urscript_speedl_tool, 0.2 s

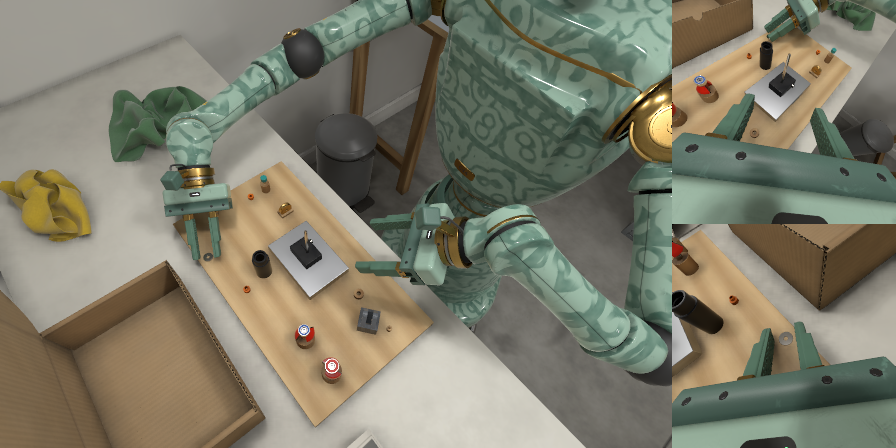R -226 670 345, 13 60 -79, -99 0 -16, 27. L 68 559 302, -78 57 27, 32 0 95, 70. Base. Camera 697, 2 85 52, 100 -2 0

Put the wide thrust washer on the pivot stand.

speedl(in_tool([0.004, 0.001, 0.001, -0.01, -0.01, 0.01]), a=5) # right
rq_move(197) # right
speedl(in_tool([0.000, 0.000, 0.000, 0.00, 0.00, 0.00]), a=5) # left
rq_move(93) # left
set_base([0.000, 0.000, 0.00])
